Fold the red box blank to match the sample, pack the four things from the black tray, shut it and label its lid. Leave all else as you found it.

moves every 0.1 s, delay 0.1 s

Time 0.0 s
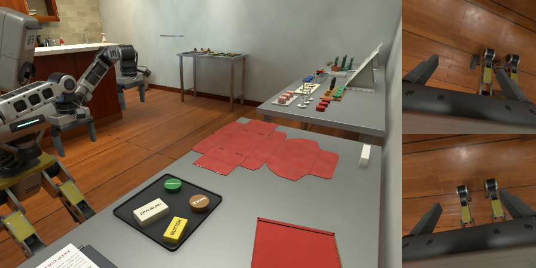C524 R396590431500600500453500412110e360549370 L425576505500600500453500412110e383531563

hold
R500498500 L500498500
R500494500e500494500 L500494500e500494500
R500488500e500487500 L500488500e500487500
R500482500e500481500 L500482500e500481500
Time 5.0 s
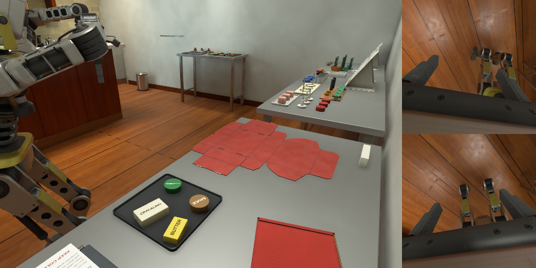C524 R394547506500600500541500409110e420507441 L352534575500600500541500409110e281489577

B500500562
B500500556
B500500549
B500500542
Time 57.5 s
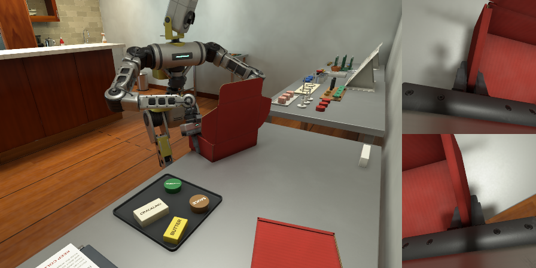C524 R498618473522593471419500441009e414564488 L549615507522593470419500441009e575566586

hold
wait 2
L499508500500500500508
L499515500
L500519500
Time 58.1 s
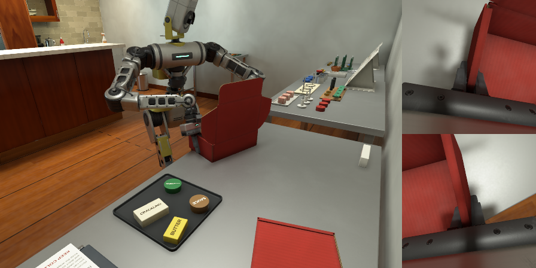C524 R498618473521593471419500441009e414564488 L549616507522593469419500441010e574566585

L500521501501499501508
L500521501
L500523501500500500500
L500523501
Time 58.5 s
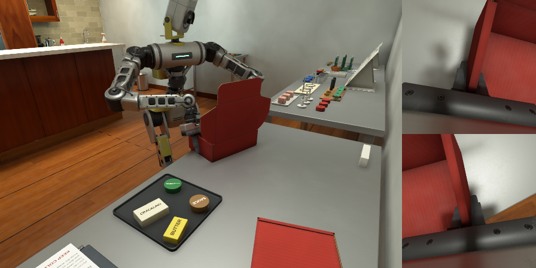C524 R498618473521593471419500442009e414564488 L549618507522593470419500441010e574567586

L500523500
hold
L501521500
L501512500e501501502
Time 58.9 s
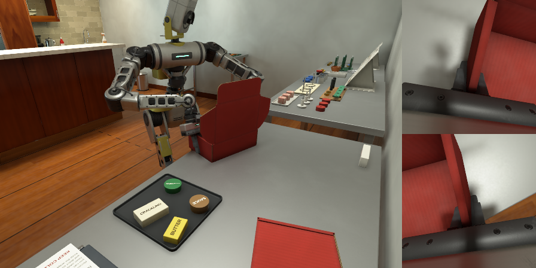C524 R498618473521593471419500442009e414564488 L549618507521593470419500441010e573567585

L501503500
L501501500
hold
hold
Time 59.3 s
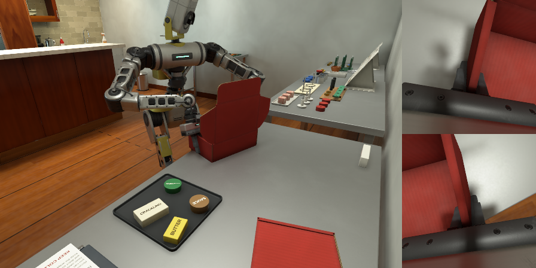C524 R498618473521593471419500441009e414564488 L549618507521593470419500441010e574566585

hold
R509484507499500499500 L509484505499501499490
R516466514 L518466510
R523457521500502500500 L526458515500502500500
R526461525500502500500e534487495 L529462519500503500500
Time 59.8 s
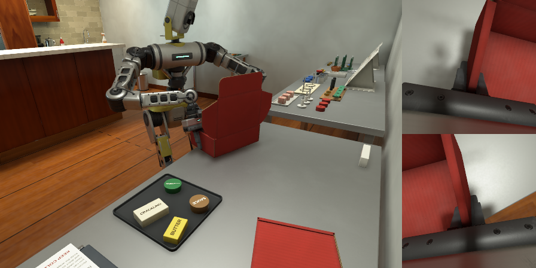C524 R501611475522593469418500442009e417563487 L553611509522593469418500442009e577563588

R529463526500502500500 L532463519500503500500
R527466525500502500500 L530466518500503500500
R517479516 L519478511
R506493506 L506492504
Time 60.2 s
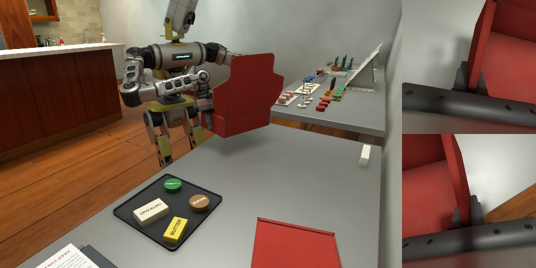C524 R512595486519593468416499446009e433558486 L565596517520593468416500446009e584555599

R500500500501499499500
hold
R501500501 L501500500 B500500499
B500500495
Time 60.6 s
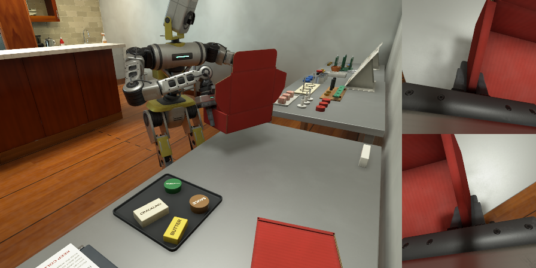C524 R514594487520593468416500446009e434557486 L567594518520593468415500447009e585554601

B500500488
B500500479
B500500469
L499501499 B500500460
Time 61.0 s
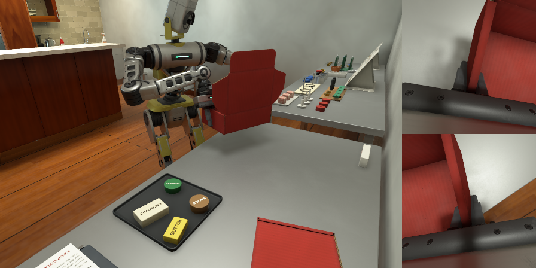C524 R510594486519593468414500449009e431557487 L564594515519593467414500449009e585553597

R499500500 B500500453
B500500446
B500500439
B500500433
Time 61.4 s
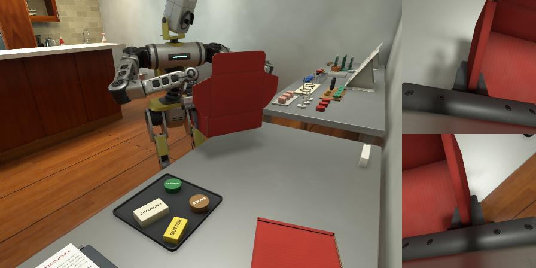C524 R495594480514593465408500461009e417557492 L552594501514593465408500462009e584554580

L499500499 B500500428
R500500501 B500500424
R500500501 B500500420
B500500418
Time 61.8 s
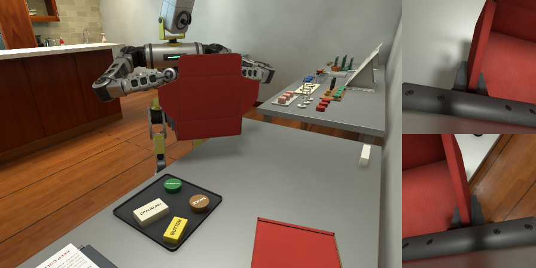C524 R470594475506593463402500482009e396557503 L530594484507593463402500482009e578554554

B500500417
B500500416
B500500417
B500500419
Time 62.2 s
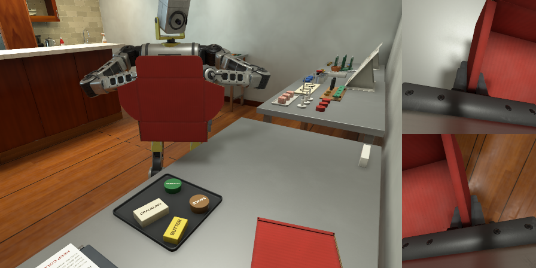C524 R440594477497593463400500506009e375557522 L501594470497593463400500506009e564554527

B500500422
B500500425
B500500429
B500500435
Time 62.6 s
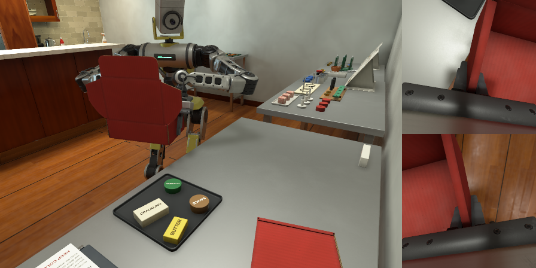C524 R413594485489593464404500529009e360557544 L471594464489593464404500530009e545554505

B500500442
B500500449
L501500500 B500500456
B500500463
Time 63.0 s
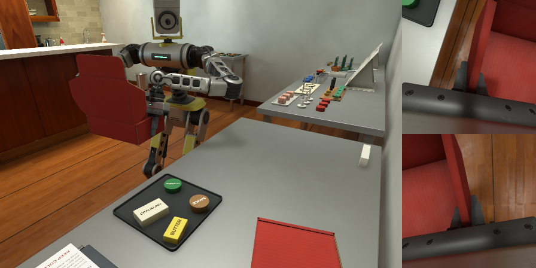C524 R394594495483593467411500546009e353557563 L447594465483593467411500546009e528554491

B500500472
R501500499 B500500482
B500500491
R502499499 L501500499 B503500497
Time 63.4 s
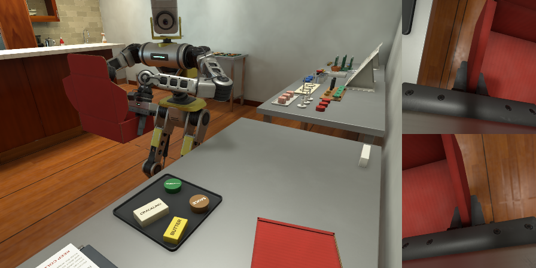C524 R386594501480593468415500553009e350557572 L436594466480593468415500553009e519554486

B510500500
B521500500
B532500500
B541500500
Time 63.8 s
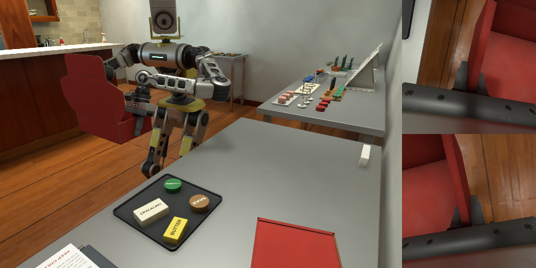C524 R383593498479593468416500554009e348557569 L434593463479593468416500554009e516554482

B549500500
B556500500
B562500499
B566500499
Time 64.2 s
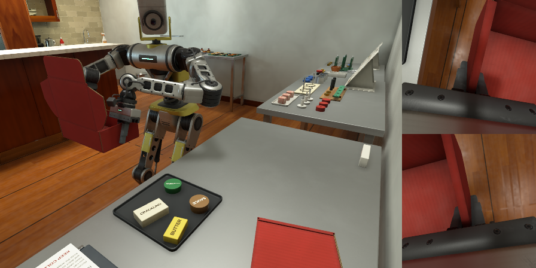C524 R373593481479593468416500554009e338557552 L423594446480593468416500554009e505554465

B569500500
B569500500
B568500500
B565500499
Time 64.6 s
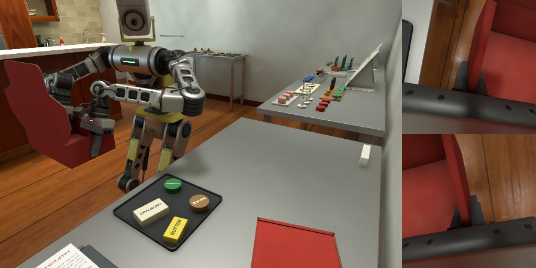C524 R357594457480593469416500554009e322557528 L407594421480593469416500554009e490554441

B561500500
B555500500
B548500500
B540500499
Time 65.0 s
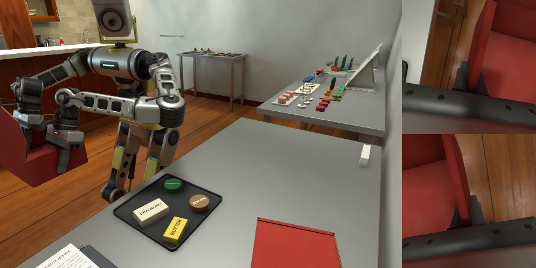C524 R343594434480593469416500554009e308557506 L393594399480593469416500554009e476554418

B531500500
B520500500
B510500500
B502500502
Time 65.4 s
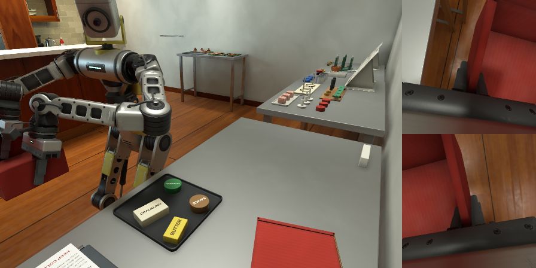C524 R335594423480593469416500554009e300557494 L385594387480593469416500554009e468554407

B499500508
B499500515
L500500500 B500500522
B501500529
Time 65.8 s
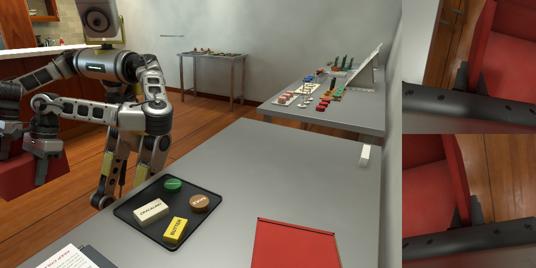C524 R337594421480593468415500552009e301557491 L388594387480593468415500552009e470554408

R501500500 L501500500 B501500536
B501500542
B500500548
R501499500 B500500554
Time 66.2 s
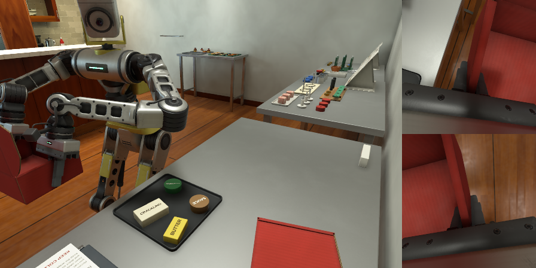C524 R347594414484593466410500543009e304557480 L401594385484593466410500543009e481554414

B500500560
B500500565
L500500500 B500500569
R501500500 L500500500500499500500 B500500573
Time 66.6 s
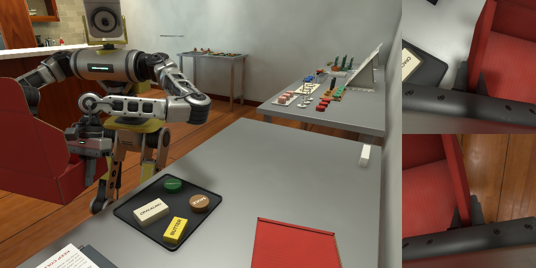C524 R366594404490593464404500527009e312557462 L424594385490593464404500527009e498554428

B500500577
L500500500 B500500580
B500500583
B500500584
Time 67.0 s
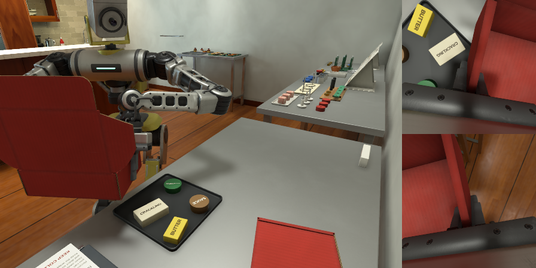C524 R392594397498593463400500504009e327557441 L454594392498593463400500504009e515554450

B500500585
L500500500 B500500586
R501499500500499500500 B500500587
B500500586
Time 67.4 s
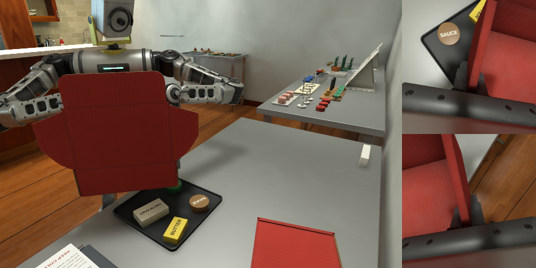C524 R423594396508593463402500479009e348557423 L483594407508593463402500479009e529554478

B500500584
R500500501 B500500582
B500500580
B500500578
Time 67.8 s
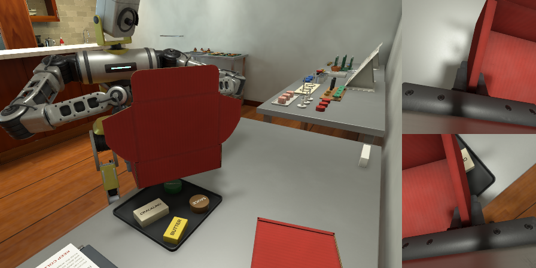C524 R452594403516593466411499455009e374557410 L508594428516593466411500455009e534554509

B500500574
B500500570
B500500565
R499500500 B500500561
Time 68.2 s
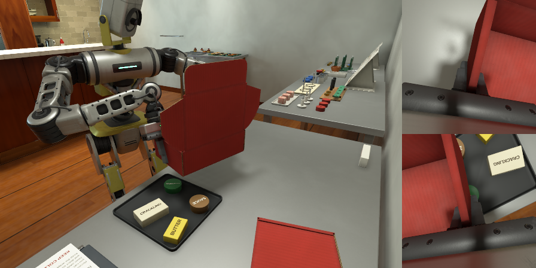C524 R476594415523593471423499436009e398557404 L525594452523593471423500437009e533554537

L499499499 B500500555
B500500549
B500500543
L500500499 B500500537
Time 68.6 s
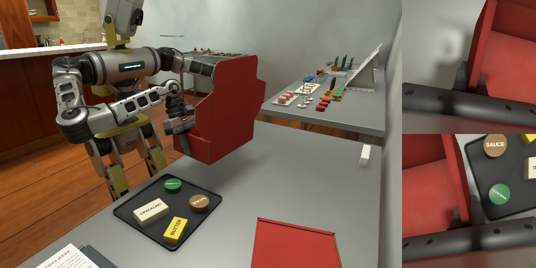C524 R492594428528593475435500424009e416557404 L534594472528593475434500425009e528554557

R500499500 B500500530
L500500499500500500500 B500500523
B500500516
R499500500 L500500498 B500500509
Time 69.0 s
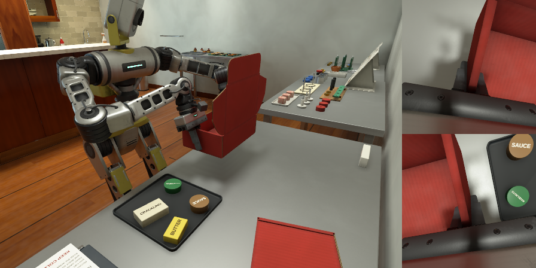C524 R500594436530593478442499419009e427557405 L538594484530593478442500419009e523554567

R499500500500500499500
hold
hold
hold
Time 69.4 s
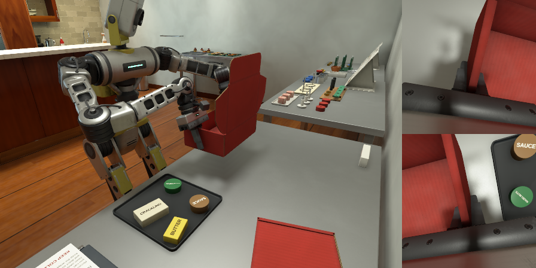C524 R501594437530593478443500418009e428557405 L538594485531593478442500418009e523554569

R500521500500500500500 L500521500500500500500
R500542500 L500543500
R500553500 L500554500
R500549500 L500549500
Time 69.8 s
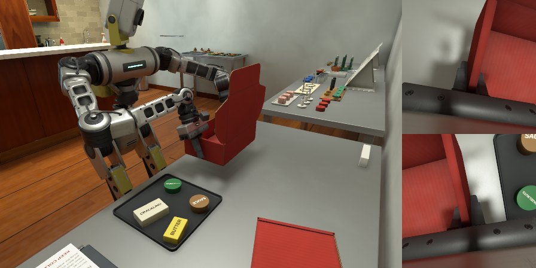C524 R501605437530593478443499418009e427561406 L538605485530593478442499418009e521557569

R500533501 L499533500
R500516501 L499516500
R500508501 L500507500
R500507500501499500517 L500507500500499500517
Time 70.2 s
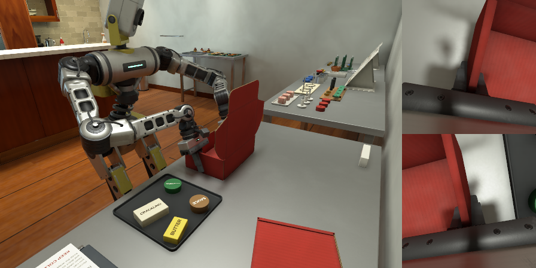C524 R501617437530593478443499418009e425568408 L538618486531593478442500418009e519563570

R500504500 L500505500
R499505499500500500500
R500504499
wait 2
R491479505e500490494 L492479507
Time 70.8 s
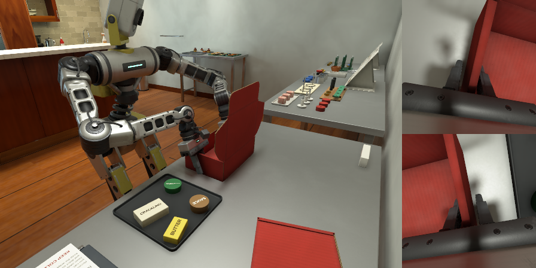C524 R501618437531593480443501418026e424568408 L538618485530593478443499418026e519563569

R483454510499500500503e501482490 L484454512
R478438510e502477489 L482438515500501499500
R475441505500501501515e500478489 L485442517501503500500
R474456492502501504500 L499455519502509501500
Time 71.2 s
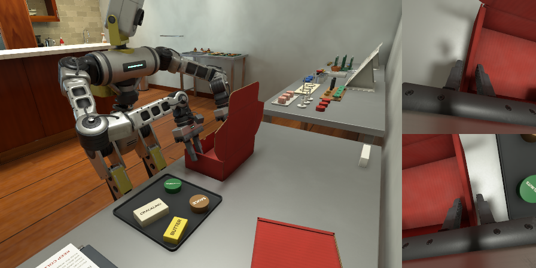C524 R495603441531593479443501418029e424563405 L533603489530593478442499418026e520558573

R473472479504500507512 L513469521502516502503
R474483473505500508500e475485482 L521477522502519502500
R477487474504500507512e475479482 L523481521502519502500
R479489476504500506500e476481485 L522483521502520502500
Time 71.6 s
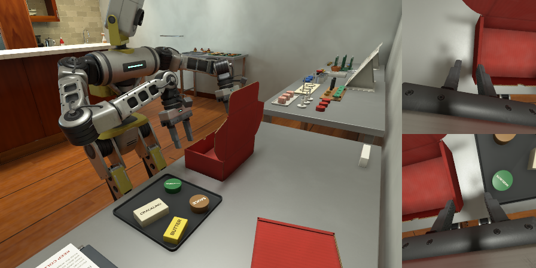C524 R484589434524596484443500418056e418556398 L536588498524594475428500431029e520549582

R479490476504501506513e477488489 L522483521502520502503
R479490476504501506500e478490491 L522483521502520502500
R479489476504500506512e478491492 L523483521502520502500
R479489476504500507500e479490493 L523483521502520502500
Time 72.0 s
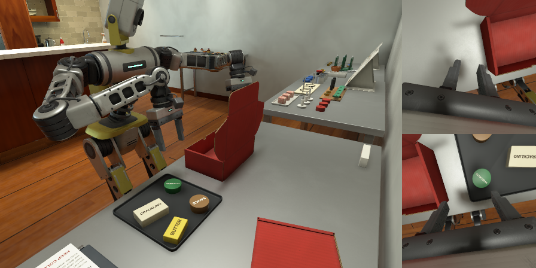C524 R475584424515598490442500418081e407549393 L546580506513595472411499455032e518544589

R479490476504500507512e479482493 L522483521503519502503
R479490476504500506500 L522484522503519502500
R481490478504500505500 L521485520502519502500
R488494487 L513490512501512501500
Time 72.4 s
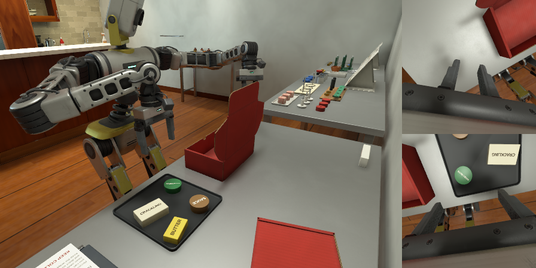C524 R466580414506600496443500418105e398543390 L555573516502596473402497481035e518541589

R496498495501500502500 L504497504
hold
L500500500500500500500
hold
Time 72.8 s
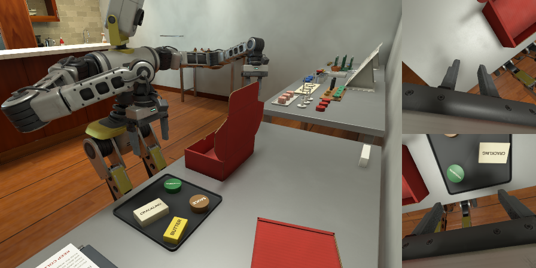C524 R463578410503600499443501418105e395542390 L558570519498597474400496492035e519540588

hold
R500509491499488500495
R500517482499476500489
R500521478500471501500
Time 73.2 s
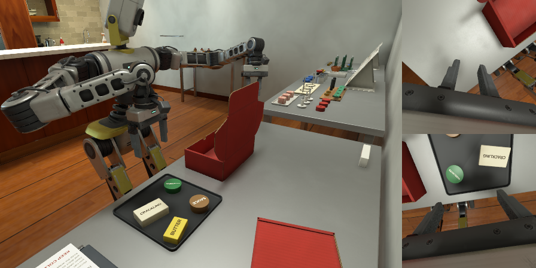C524 R463580408503600498452500412094e395543390 L558570519498596474400495492035e519540588

R501521478500470501495
R501521478500470501500
R500520478500470501495
R500521478500470500500
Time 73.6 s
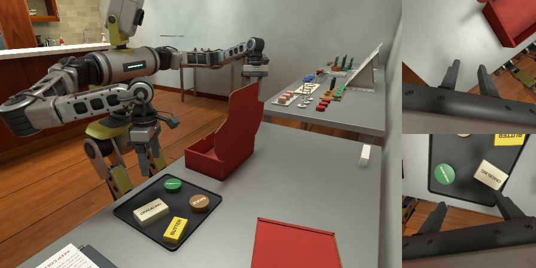C524 R463589398502600500494500400084e392545390 L558570519498596474400495492035e519540588

R501521479499470500494
R501520479499470500500
R501520479500470501495e501500500
R500521478500470501500
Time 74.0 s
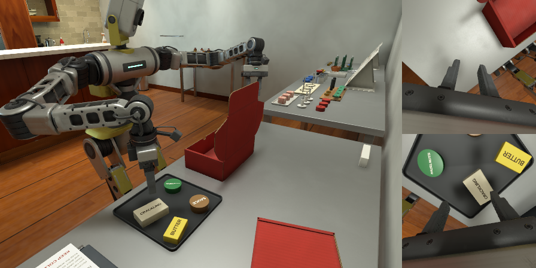C524 R463598389501600500537500407073e391547390 L558570519498596474400495492035e519540588

R501519479499472500500
R500512487499482500500
R500504496500493500500
R500500500
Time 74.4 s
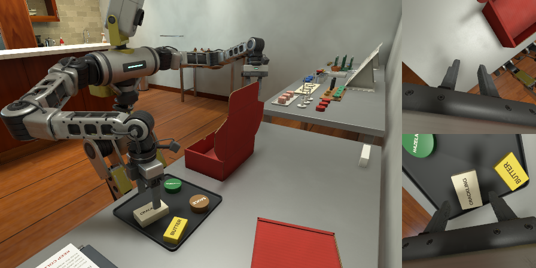C524 R464605382500600500565500424073e392548390 L558570519498597474400495492035e519541588

hold
R500501500500500500497
R500511501
R500521501
R500526501500500500497
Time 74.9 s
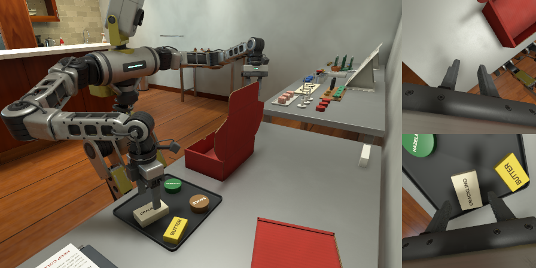C524 R464606383500600500565500424070e392549390 L558570519498596474400495492035e519541588

R501523501
R500519501500500500497
R500513500
R500507500499500500497
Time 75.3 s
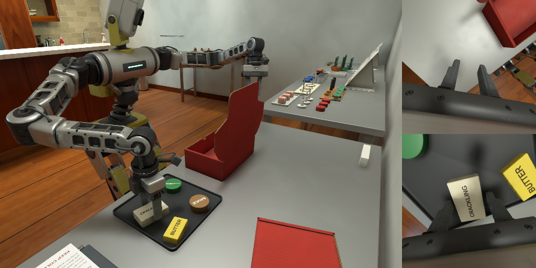C524 R464616383500600500565500424064e393552391 L558570519498596474400495492035e519541588

hold
R500500500500500500500
R500500500500500500497
hold
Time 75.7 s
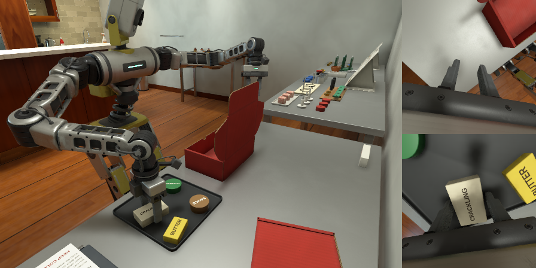C524 R464618383500600500565500424061e393553392 L558570519498596474400495492035e519541588

R500500500500500500497
hold
R500500500500500500497
hold
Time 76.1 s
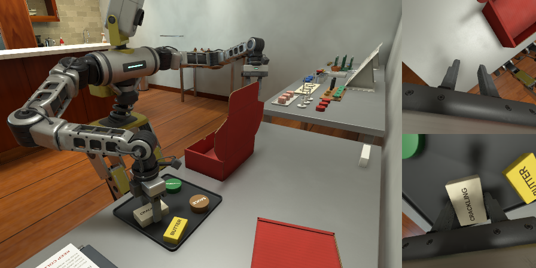C524 R464618383500600500565500424055e393553392 L558570519498596474400495492035e519541588

R500500500500500500497
hold
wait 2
R500475500
R502452503500503500500
